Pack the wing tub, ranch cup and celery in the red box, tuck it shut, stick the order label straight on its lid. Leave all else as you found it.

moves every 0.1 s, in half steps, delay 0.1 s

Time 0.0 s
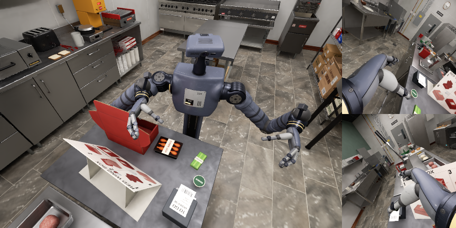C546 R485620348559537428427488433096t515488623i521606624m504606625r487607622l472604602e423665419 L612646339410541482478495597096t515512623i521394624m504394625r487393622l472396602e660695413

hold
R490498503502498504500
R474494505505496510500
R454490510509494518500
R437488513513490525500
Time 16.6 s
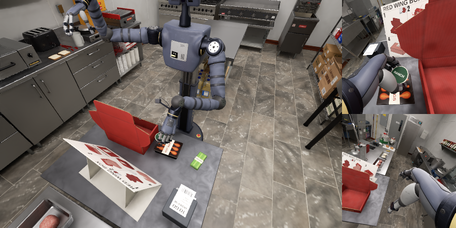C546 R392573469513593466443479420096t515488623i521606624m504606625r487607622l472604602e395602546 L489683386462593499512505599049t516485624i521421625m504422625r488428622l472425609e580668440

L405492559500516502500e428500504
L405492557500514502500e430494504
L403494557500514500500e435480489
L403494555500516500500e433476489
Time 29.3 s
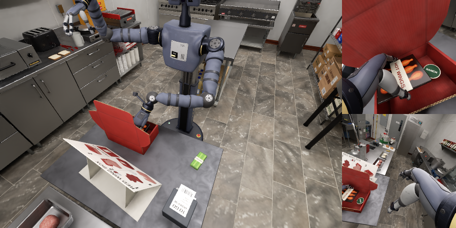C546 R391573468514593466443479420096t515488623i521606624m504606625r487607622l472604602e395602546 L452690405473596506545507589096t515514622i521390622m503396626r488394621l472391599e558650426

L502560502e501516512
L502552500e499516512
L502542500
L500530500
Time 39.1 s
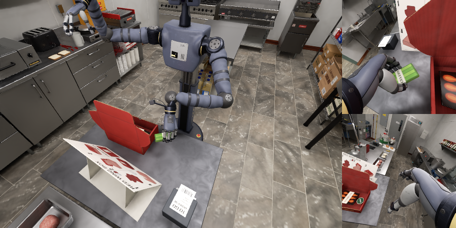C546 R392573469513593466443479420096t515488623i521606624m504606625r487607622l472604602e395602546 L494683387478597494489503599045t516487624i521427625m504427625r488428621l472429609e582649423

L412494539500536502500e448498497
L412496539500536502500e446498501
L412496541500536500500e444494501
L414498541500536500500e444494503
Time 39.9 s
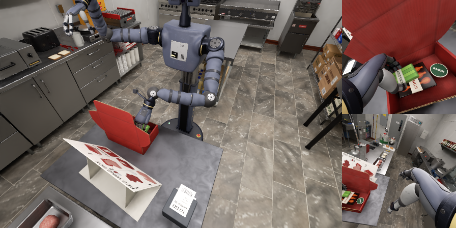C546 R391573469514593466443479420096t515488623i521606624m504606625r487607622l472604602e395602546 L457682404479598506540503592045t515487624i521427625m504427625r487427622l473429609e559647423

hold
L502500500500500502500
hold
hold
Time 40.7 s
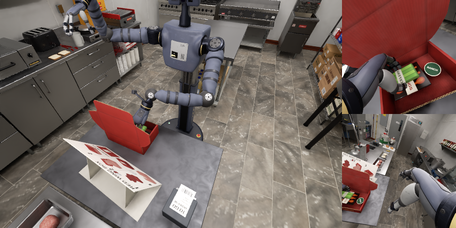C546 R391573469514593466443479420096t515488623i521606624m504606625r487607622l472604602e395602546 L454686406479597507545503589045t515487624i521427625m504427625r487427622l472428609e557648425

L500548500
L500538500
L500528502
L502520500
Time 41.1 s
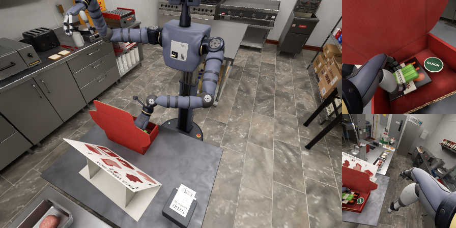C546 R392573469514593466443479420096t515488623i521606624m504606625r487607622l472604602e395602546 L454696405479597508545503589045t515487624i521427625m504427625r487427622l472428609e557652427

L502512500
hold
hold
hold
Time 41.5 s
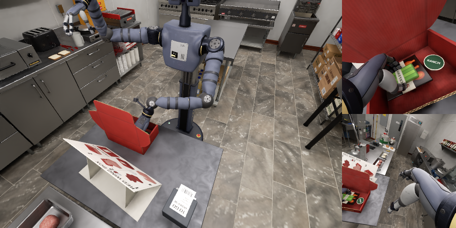C546 R392573469514593466443479420096t515488623i521606624m504606625r487607622l472604602e395602546 L454699405479597507545503589046t515488624i521427625m504427625r487427622l472429609e557653428

Lt500491499i500505499m500503499r500502500l500501500
Lt499500500i500501500m500501500r500501500l500500501
Lt500501500i500498500m500498500r500498500l500498500
Lt500502500i500497500m500497500r500496500l500497500
Lt500503500i500496500m500495500r500495500l500495499
Lt500505500i500492500m500491500r500490500l500490500
Lt500502500r500492500l500488500
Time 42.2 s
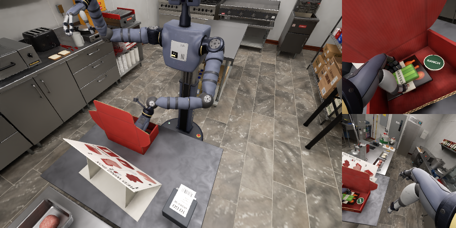C546 R392573469514593466443479420096t515488623i521606624m504606625r487607622l472604602e395602546 L454699405479597507545503589053t515491624i521423625m504423626r487423622l472424609e557653428

Lt500499500l500492500
Lt500497500
hold
L500490500e502490492
L500474502
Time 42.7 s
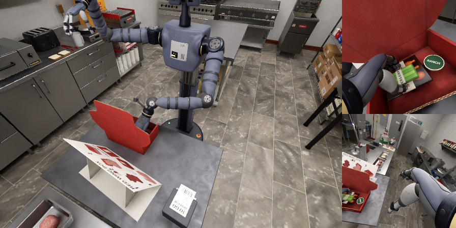C546 R392573469514593466443479420096t515488623i521606624m504606625r487607622l472604602e395602546 L454699405479597507545503589059t515491624i521417625m504416626r487416622l472414610e557653428

L500450500
L500430500
L500424500
L500434502500502500500
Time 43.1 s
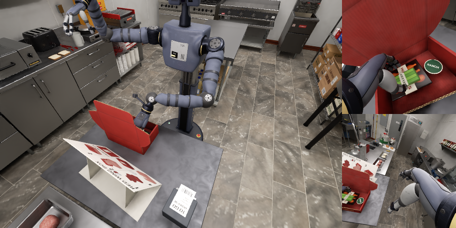C546 R392573469514593466443479420096t515488623i521606624m504606625r487607622l472604602e395602546 L454689405479597507545503589058t515490624i521417625m504416626r487416622l472414610e557649425

L500456500
L500480500
hold
hold
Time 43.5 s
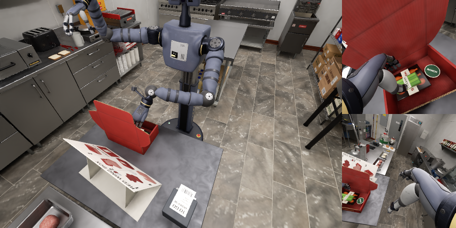C546 R392573469514593466443479420096t515488623i521606624m504606625r487607622l472604602e395602546 L454679406479597507546503589058t515490624i521417625m504416626r487416622l472414610e557646423

R499518486500498496500t500504501i500496501m500496500r500496500l500497502 L516484495502500506500t500496500i500505500m500504500r500504500l500503500
R496540470497496490500t500512501i500488501m500488500r500488500l500491505 L536466490507500512500t500488500i500512500m500512500r500512500l500511500e549492485
R495564452497496486500t500511501i500487501m500488500r500488500 L559452475511498519500t500488500i500512500m500512500r500512500e577488480
R493578438497494482500t500513500i500489500m500488500r500488500l501491504 L574444462513498523500t500498500i500501500m500501500r500506500l500506499
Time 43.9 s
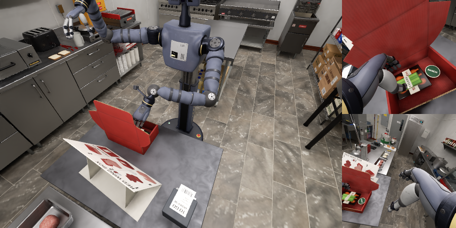C546 R391577466517592465444480420093t515493624i521600626m504602625r488602622l472601604e395605546 L458676405475596509546503589049t515486625i521422625m504421626r487421622l472419610e562645422

R492586432497492480500t500512500i500489500m500488500r500488500l501490503 L582444454515500525500t500493499i500503500m500501499r500503500l500504500
R490586432495492480500t500512500i500489500m500488500r500488500l501490502 L579444448515500525500t500500499i499500500m500501500l500502500
R489588435495494480500t500513500i500489500m500488500r500488500l500488501 L577448442515500525500t500494499i500505499m500505499
R489588435497494480500t500511500i500489500m500488500r500488500l500488500 L573450436515500525500t500499500i500501500m500503500
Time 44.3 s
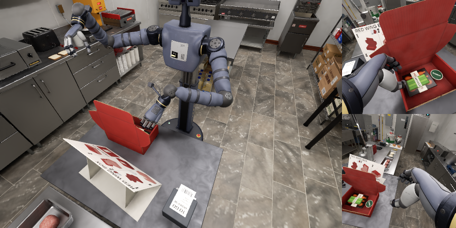C546 R390594452532588464446486417061t515509624i521584626m504585625r488585622l473587609e396615543 L473664396458589519544502590035t515478624i521428625m504426625r487428622l472427609e583643419

R489588435497494480500t500510500i500489500m500489500r500489500l500489500 L566454428515500527500t500497500i500502500m500500499
R490588432495494480500t500507500i500494500m500495500r500495500l500496500 L556456419513500527500t501491499i500505500m500501500
R490588432495494480500t500502500i500496500m500496500r500497500l500497500 L533462410513500525500t500499500i500501500
R491588434495492482500t500499500m500499500 L507470409513498523500t500494499i500503499m500503500
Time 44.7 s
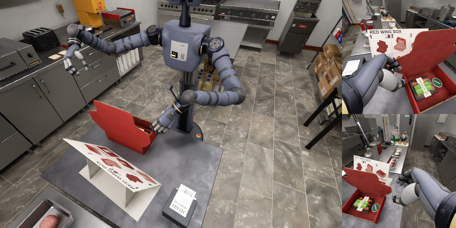C546 R388613437547581464448492415036t515521624i521572626m504572625r488572622l473574609e399625536 L487653381441576528544501590029t515474624i521431625m504429625r487429622l472427609e597639421

R489588435495492482500t500505499i500495499m500497499 L482482429513498521500t499505501i500497500m500500501e463496488
R491588434497494480500t500502500i500500499m500499500 L470494454509500516500
R497588434497494480500i500501500 L477500479504500508500i500497501
R501584438495494482500 L492498494
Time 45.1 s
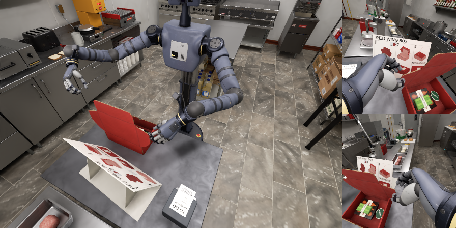C546 R387632423560572465453497412030t515524624i521568625m504570625r488571622l473573609e404632525 L485648366431564534544500590029t515474624i521431625m504430626r487429622l472427609e591638419

R505570450495496486500
R508548464497498490500
R505526482500498494500
hold
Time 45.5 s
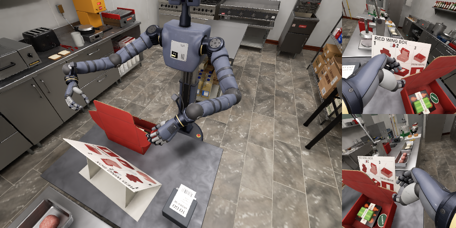C546 R388647412569563466456500410032t515523624i521570625m504570625r488571622l473573609e410634513 L484648365430563534544500590031t515476624i521430625m504430626r487429622l472427609e590638418

hold
hold
hold
hold
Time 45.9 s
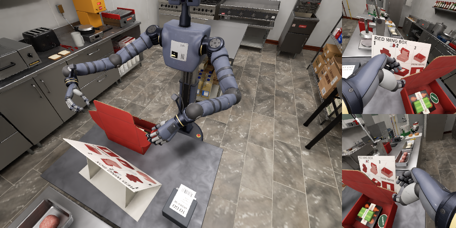C546 R388648411570563466457500410032t515523624i521570625m504570625r488571622l473573609e410634512 L483648365430563534544500590031t515476624i521430625m504430626r487429622l472427609e590638418

R512506495t500505500i500495500m500495500r500495500l500495500 L490508505t500495500i500505500m500506500r500506500l500505500
R522514491 L478514509
R529518486t500505500i500495500m500495500r500495500l500495500 L471518514i500505500m500506499r500506500l500505500
R529520484t500505500i500495500m500495500r500495500l500495500 L471518514t500496500i500506500m500506499r500506500l500505500
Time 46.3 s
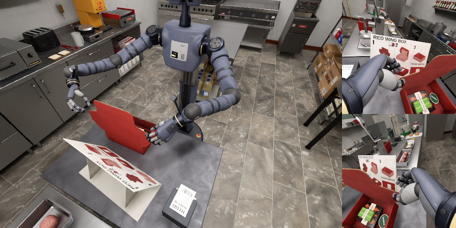C546 R390649410570563466457500410025t515527624i521567625m504567625r488568622l473569609e411635512 L481650366430563534544500590024t515473624i521433626m504434626r487433622l472431609e588639418

R531520484t500504500i500495500m500495500r500495500l500495500 L469520516t500496500i500505500m500506500r500506500l500506500
R531518486t500504500i500494500m500495500r500494500l500495500 L471520516i500506500r500506499l500506500
R531518486t500505500i500494500m500495500r500494500l500495500 L471518514t500496500i500506500m500505500r500506499l500506500
R525514489i500494500m500495500r500494500l500495500 L475516511t500496500i500506500m500506500r500506500l500506500
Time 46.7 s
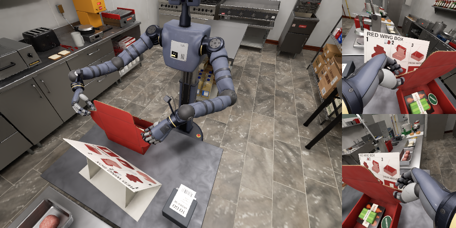C546 R397654407570563466457500410014t515532624i521561626m504561625r488562622l473564609e413639512 L475654369430563534544500590013t515468624i521440626m504441626r487440622l472437609e584641419

R514510493t500505500i500494500m500495500r500494500l500495500 L484508507t500496500i500506500l500506500
Rt500505500i500494500m500494500r500494500l500495500 L496504504t500496500i500506500m500505500r500505500l500506500
Rt500505500i500495500m500494500r500495500l500495500 Lt500496500m500504500
R502498502500502502500t500501499i500498499m500499499r500494500l500493500 L502500502500498500500t500495500
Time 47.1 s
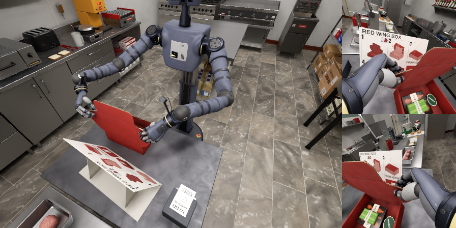C546 R400656405570563466457500410002t515537625i521554626m504554626r488554622l472557609e414641512 L471656371430563534544500590002t515464624i521446626m504446626r487446622l472445610e582643419

R502500504500508502500t501512496i499494497m500499498e493508520 L502500502500492500500t501494498i500505498m500502499r500505500l500505500
R504500506500516500500t502522491i499489495m500496497r501496498e492516532 L502500506500484500500t502484494i499510496m501504497
R507500510500524498500t504530486i499488493m500494497r501495497 L505500512500476500500t503474488i499515494m501507496r501504498
R509500514500530500500i499489494 L505500518500470500500t503471486i498514493r501506497l501502499
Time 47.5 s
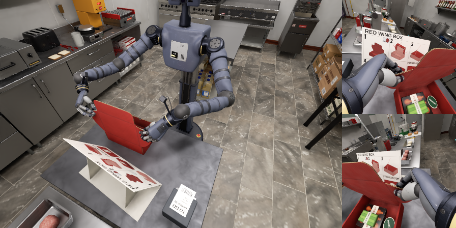C546 R400656405567563462451500413000t515537625i521550625m504552624r487550623l472551609e413643516 L471656371428563530538500592000t515463625i521450626m504449625r487450623l472449610e583643420

R513500515500534500500t503530486i499486493m501494497r501496498l501498499 L505500520500466500500i497515493m500507497l501502499
R515500515500536500500t503528487 L501500522500464500500t503472487i497516493r501504498e497526516
R517500515500538498500m501493497r501495498 L499500522502462500500r502505498
R519498511500538498500 L497500522502462500500
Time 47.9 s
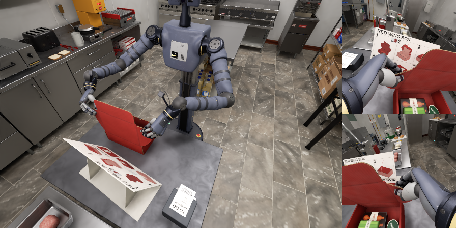C546 R402656408556564447432500427000t516539624i523551625m504551624r488551622l472551609e412648526 L472656374423563511515501599000t515462624i521450626m504449625r486450622l472450609e585648423

R522498509500538498500 L495500522500462500500
R526498507498538498500 L491500524500462502500
R528498505498536498500 L489500525502464504500
R528498501496536496500 L485500525502464504500
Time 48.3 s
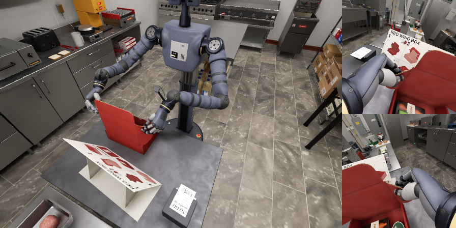C546 R404656410539563433414499449000t516539624i524551625m504551624r488551622l473550609e416655531 L472656377423563489486501599000t514462624i519449626m504449625r488450622l472451609e579655428

R530500496494536496500 L481500523500464504500
R532500496494536496500i495483492 L479502523498464506500e437516521
R532500496496534498500 L477502525498466506500
R532502496496532498500e545526472 L477504525500470504500i501519492r500502499
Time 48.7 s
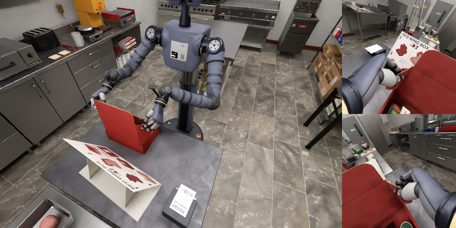C546 R408656411519561423403499475000t517539624i524553626m505551624r488549621l473549609e424662527 L471656380427560467459501591000t515461624i518448626m504450625r488452621l473452609e568661433

R536504500494528498500e541524478 L480506531500474504500
R538508508494522498500 L484508537498478504500
R543512516494516502500 L488512545496484502500
R545518524496512506500 L493520552494488498500
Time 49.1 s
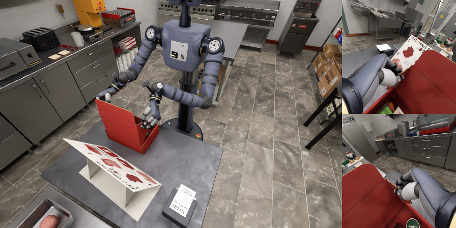C546 R412657412501558418400499498000t517540624i524554626m504551624r488548621l473549609e433668524 L470656384435557450440501580000t516461624i520447626m503449625r488453621l473452609e558663437

R546526530496506508500 L499528556492494496500t501474488i499520492r500501500
R544534536496500508500 L503536558492500496500e511520523
R542544538499494510500t501525488i495478490m500491495r499500500 L507546558490506495500t500476489m501508496r500502499e527522521
R538556540499490514500t500524489i495477490r500499499 L507554556487510491500t500475488m501507496e535524520
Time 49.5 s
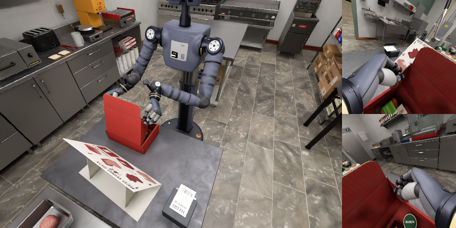C546 R417660420490553416401492507000t518541624i524557627m504552625r488547621l473549609e439673530 L473660393441553440432507573000t519460624i524445627m504449625r488454621l473452609e558667443

R532566538499490518500 L507564552485512487500e539522520
R526572533501490520500e506508570 L506570544483514485500e539518518
R517574525501488524500e499502564 L504572534481514483500e539514512
R511574519501486526500 L499570526481516483500
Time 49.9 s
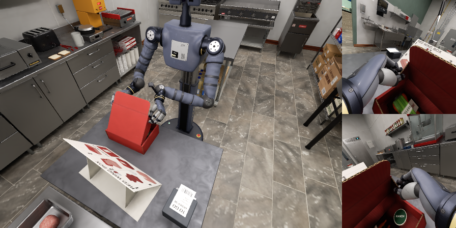C546 R423670430485549414402478505000t518542624i522558627m503550624r488546620l473549609e441677546 L478671403442548435435521573000t520460624i525444627m504453624r488455620l473452609e566672447

R507566512499486524500t498523489m501495497 L497562518481518483500
R508556508499486522500 L499552512481516485500t498473487m500502499
R508544502501488518500 L496540508485514487500
R506532498503490512500 L494528506491510488500m500499500
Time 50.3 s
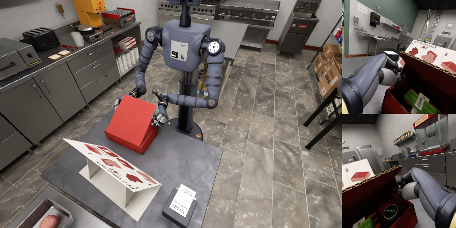C546 R423681435483543411408460498000t519541624i521558627m504548623r488546620l473549609e441677556 L480682407441543432444539573000t521461624i525445627m504455623r488455620l473452609e573673448

R504510492506492498500t497523489m501497499 L490506501506508494500m500501499
R501490488509492483500 L488486495518508501500
R499470482513494475500 L485466487526508505500e503486480
R495460478514496469500t495523490 L485456483532508506500e497484476
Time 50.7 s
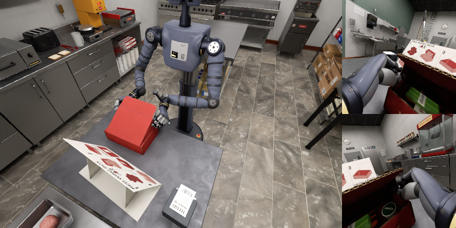C546 R423682435487544411408461494000t519541624i521558627m505549623r488546620l473549609e440676558 L480683407439544434447539575000t521461624i525444627m504455622r488455620l473452609e575673448

R493456474514496467500t495523489i498474489 L485454481534506506500e491486478
R493460474514496467500t494524489i498473488 L485458481534504506500e485488483
R495468476513496473500 L485464483528504507500t496473487i494520492m501503499e485488485
R497480482511496479500 L489474487522504507500
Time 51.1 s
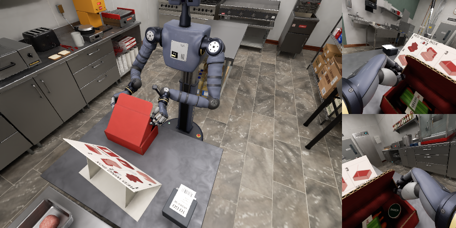C546 R421673431498553415402483492000t519540624i521557627m505551624r488546620l473549609e433673551 L478674403435554446446517582000t521461624i525445627m504453623r488455620l473452609e573671444

R501490488507496488500 L492486494i494519492m501505497
Li493517493
hold
Ri499475489m500492496 L494500504t500472487m500508496
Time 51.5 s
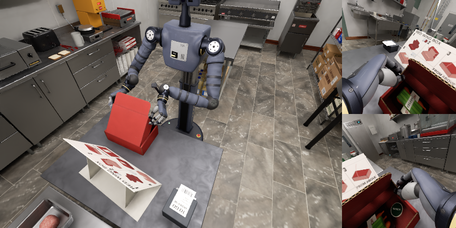C546 R420670429503557418401492491000t517540624i520556627m505552625r488546620l473549609e431671546 L478670401434557451445507583000t518462624i520447626m504451624r488455620l473452609e572670443

Rt496519492i499481492m500494497 L494500504502506500500t500478491i501514495m500507497
Rt499507498i500493498m500498499 Lt500492498i501504499m500502499
R506502498500496498500t501499500i501501500m501501500r500501500l500501500 Lt501501500i500499500m501499500r500499500l500499500
R504504498t501498500i502502500m500502500r500503500l500502500 Lt501502500i499498501m500497500r500498500l500498500
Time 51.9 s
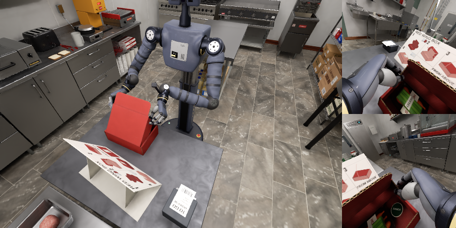C546 R421670429503557418401492491001t517539625i519557627m504553625r488546620l473549609e431671546 L478670401433557451445507583000t517463625i519446627m504450624r488455620l473452609e572669443

Rt500496500i501502500m500503500r500504500l500504500 Lt500503500i499497501m500496500r500496500l500496500
Rt500495500i500503499m500504500r500505500l499505500 L496504502t500504500i499494501m500495500r500495500l499495500
Rt499488500i500511498m500511500r499517501l499514501 Lt499511500i501492498m500486501r500485501l499482500
Rt498483500i500516497m500519500r500520502l499519501 Lt498517500i501484496m501484501r499475502l500478501
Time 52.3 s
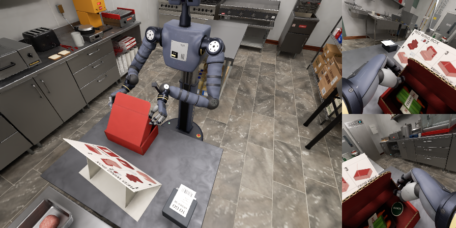C546 R421670429504557418401492490010t517535625i520562627m505557625r488551620l473554609e431671547 L477670402433557452446507584009t517467625i517441628m504445624r488451620l472447609e572669443

Rt498486500i501516498l499516501 Lt498513500i503481494m500484501l500482501
Ri501506500r500512501l500511500 Lt499507500i503487499m500490501r500486501l500489500
Ri501500501l501507500 Li502497501m500495500l501495499
Ri500497501 Li501502502m500498500l501497499
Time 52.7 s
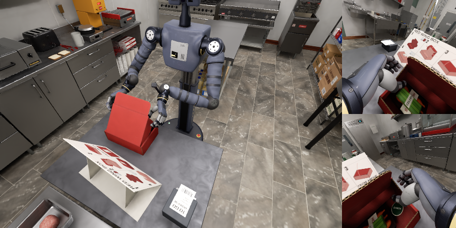C546 R421670429504557418401493489041t515520625i521577625m504574625r488572622l472573610e431671546 L477670402433557453447507584041t515481625i521422624m504427626r487426622l472425610e572669443

R502500500i500498500 Li500503501
R506498504 L496500502
R510496507 L494498508
R515494519e497498514 L503494522
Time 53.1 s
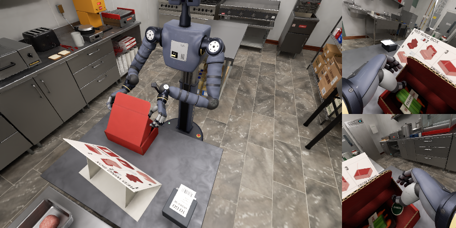C546 R422670429505557418401493489041t515519625i521574625m504575625r488574622l473576610e431671546 L476670402433557453447507584040t515481625i521426625m504426625r487425622l473423609e572669443

R518490531 L514488535
R518488537 L520486539
R516488531 L518488535
R509494518 L511494521
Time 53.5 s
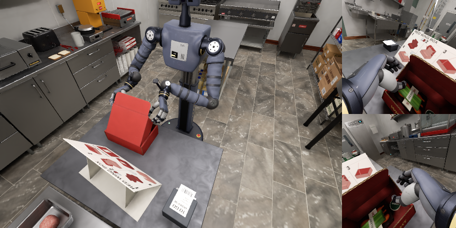C546 R426668436504557418401493490041t515519625i521574625m504575625r488574622l473576610e431671551 L479668409433557453447507584040t515481625i521426625m504426625r487425622l473423609e572671445

hold
hold
hold
hold
